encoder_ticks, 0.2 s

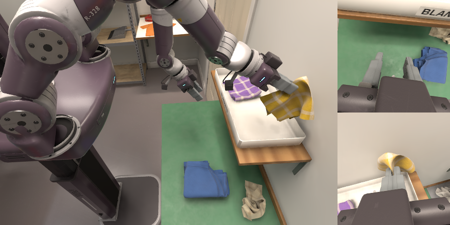R joints -20 42 8 91 59 -32 -44, 675 -75 1309, 86 -17 -48, -15 -99 8, 3. L joints -5 30 45 105 -1 -37 0, 469 152 1103, 59 -6 -81, -11 -99 0, 42. Torso joints 988. Base. Camera 363 -461 1653, -4 68 -73, 100 -2 -7
1822,2522,2139,3084,2717,1684,1552,3,1994,2394,2560,3242,2033,1630,2047,42,988,0,0,2048

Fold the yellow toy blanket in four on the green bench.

1848,2478,2181,3100,2535,1738,1693,2,1994,2394,2560,3242,2034,1629,2047,42,988,0,0,2048
